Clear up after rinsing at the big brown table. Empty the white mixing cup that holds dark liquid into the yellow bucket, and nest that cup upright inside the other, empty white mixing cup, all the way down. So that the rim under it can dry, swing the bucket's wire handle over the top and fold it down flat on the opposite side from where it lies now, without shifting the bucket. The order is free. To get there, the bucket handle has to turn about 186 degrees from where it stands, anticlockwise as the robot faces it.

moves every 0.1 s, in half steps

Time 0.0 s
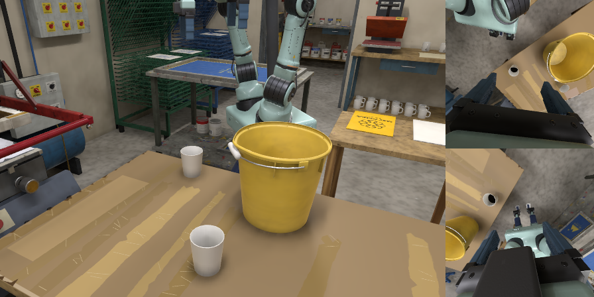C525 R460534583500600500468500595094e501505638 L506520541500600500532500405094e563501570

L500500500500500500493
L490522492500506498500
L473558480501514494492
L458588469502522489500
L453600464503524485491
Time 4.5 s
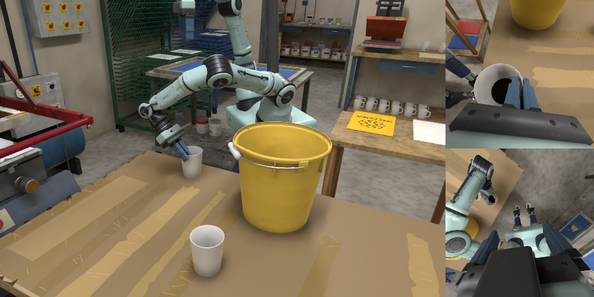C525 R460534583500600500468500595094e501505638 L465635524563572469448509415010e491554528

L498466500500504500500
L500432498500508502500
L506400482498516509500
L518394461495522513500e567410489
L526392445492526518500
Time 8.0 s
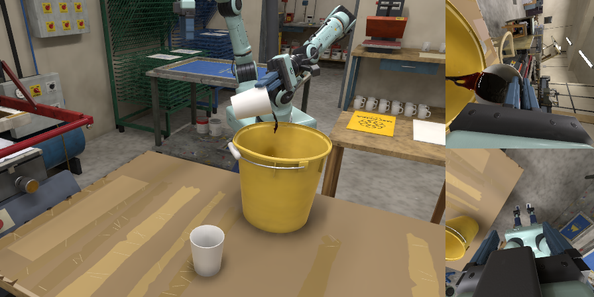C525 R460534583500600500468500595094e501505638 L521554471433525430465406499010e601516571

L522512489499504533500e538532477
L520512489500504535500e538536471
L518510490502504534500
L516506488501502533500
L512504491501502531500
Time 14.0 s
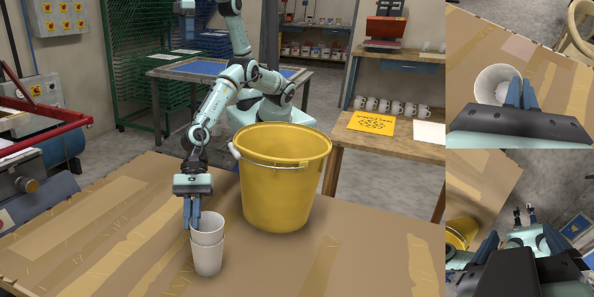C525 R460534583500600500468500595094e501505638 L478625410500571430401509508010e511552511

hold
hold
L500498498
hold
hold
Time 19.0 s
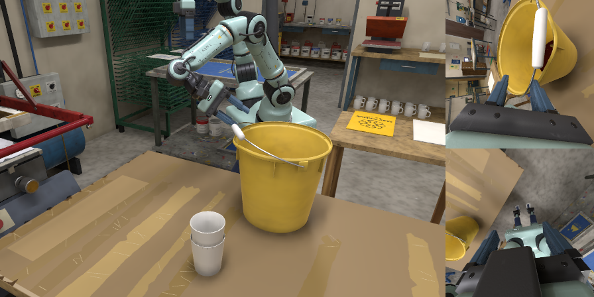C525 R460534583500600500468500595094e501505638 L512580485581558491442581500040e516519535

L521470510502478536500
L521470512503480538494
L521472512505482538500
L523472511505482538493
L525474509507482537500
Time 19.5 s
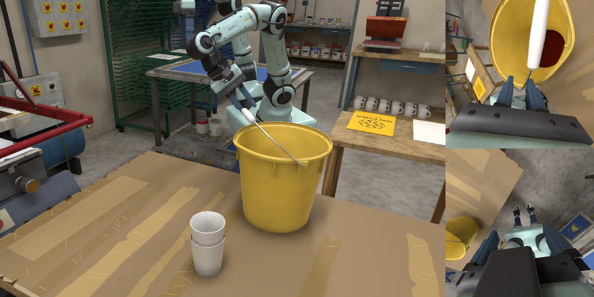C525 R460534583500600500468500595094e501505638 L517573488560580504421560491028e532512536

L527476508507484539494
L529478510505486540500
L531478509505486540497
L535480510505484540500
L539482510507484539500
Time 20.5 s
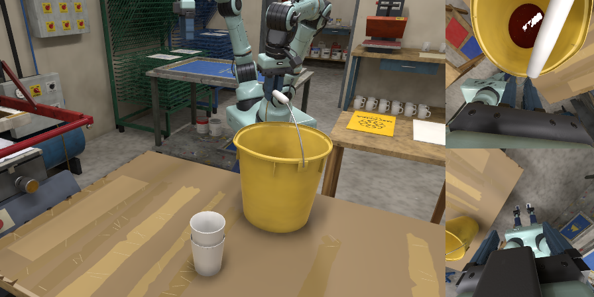C525 R460534583500600500468500595094e501506638 L534566492497598518404502472019e570507546

L550502511503488540500
L548508512501488541500
L548512512501488539506
L550516511499488539500
L547520510499490541508
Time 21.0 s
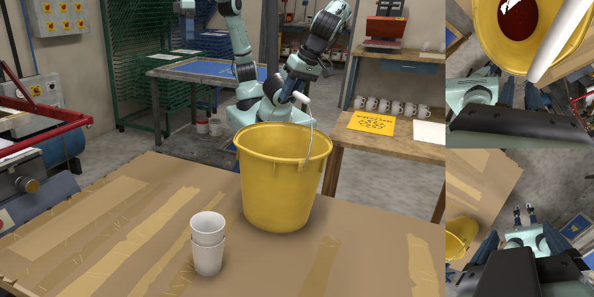C525 R460534583500600500468500595094e501505638 L545569495464592517411472463033e590512554

L543524509497490542500
L536526506497492540500
L524518505498494525500
hold
hold
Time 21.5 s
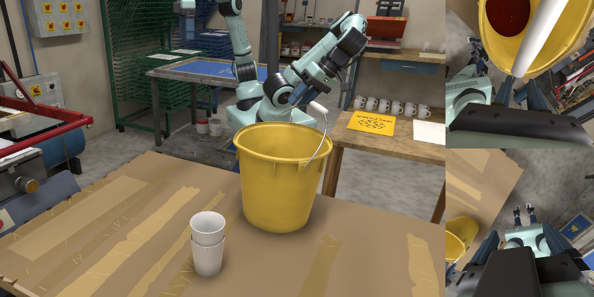C525 R460534583500600500468500595094e501505638 L551573496445582513421453460033e604521560

L498500500500500500500
hold
L502502502501500504509
L513512503497496515500
L526524506495494530507
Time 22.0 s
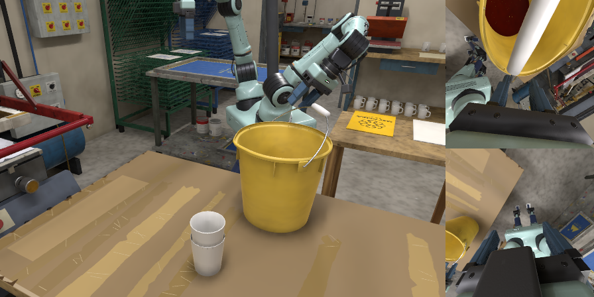C525 R460534583500600500468500595094e501505638 L552574497440579512424449459049e606522561

L532532507492492539500
L530534507493492541500e563568535
L524534505494492536500e554566531
L520534506493492532500
L515534505493492530500
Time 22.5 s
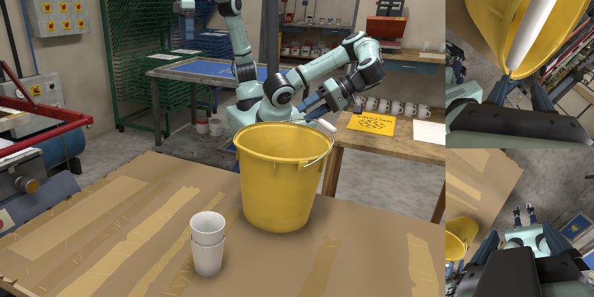C525 R460534583500600500468500595094e501506638 L558582498419559503446427459049e620538569

L515534505493492530500
L511536502492494528500
L509536502492494528500
L507536503493494524500
L507532503495496522500
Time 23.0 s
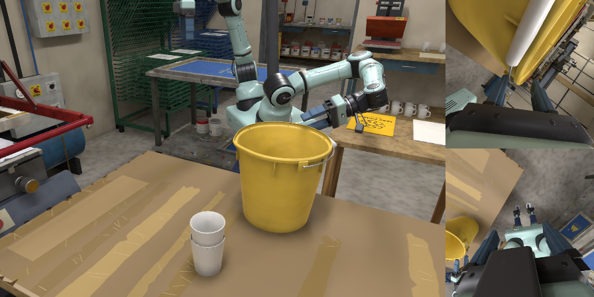C525 R460534583500600500468500595094e501506638 L561590499408539496465415461049e628555574

L505522503497498513500
hold
hold
hold
L519492502
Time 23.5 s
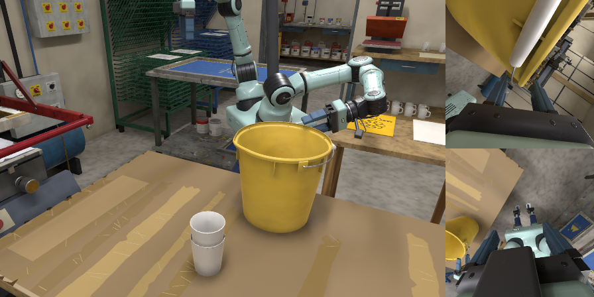C525 R460534583500600500468500595094e501506638 L561592499407535495469413462049e630560575

L540484503500500500506
L561478507e496490517
L568476509500498500512
L573476512500498498500
L571478513
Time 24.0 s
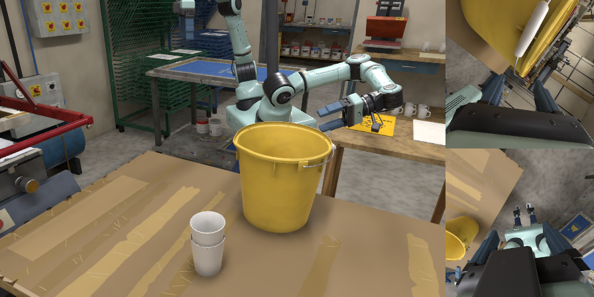C525 R460534583500600500468500595094e501505638 L575587501407536494469413462061e629558579

L552484511
hold
hold
hold
hold
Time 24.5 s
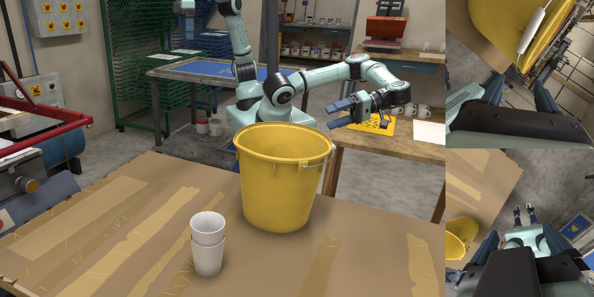C525 R460534583500600500468500595094e501505638 L580585502407536494469413462061e629558580

hold
hold
hold
hold
hold
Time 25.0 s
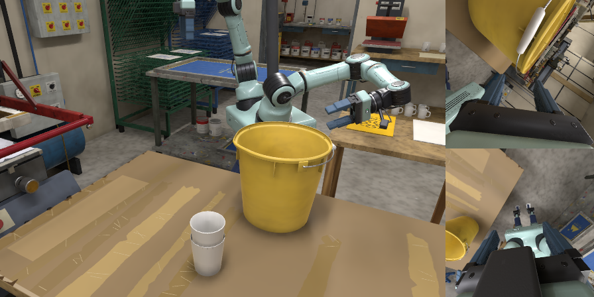C525 R460534583500600500468500595094e501505638 L580585502407536494469413462061e629558580

hold
hold
hold
hold
hold
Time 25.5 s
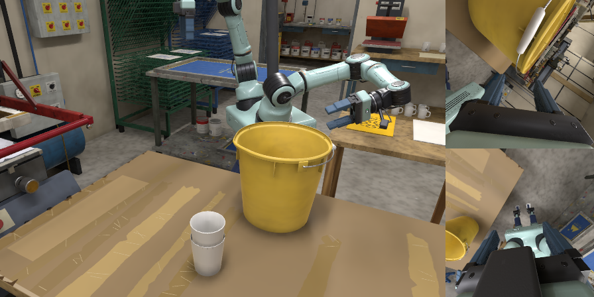C525 R460534583500600500468500595094e501505638 L580585502407536494469413462061e629558580

hold
hold
hold
hold
hold
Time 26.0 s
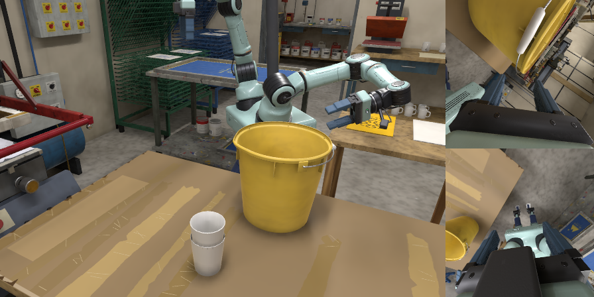C525 R460534583500600500468500595094e501505638 L580585502407536494469413462061e629558580

done
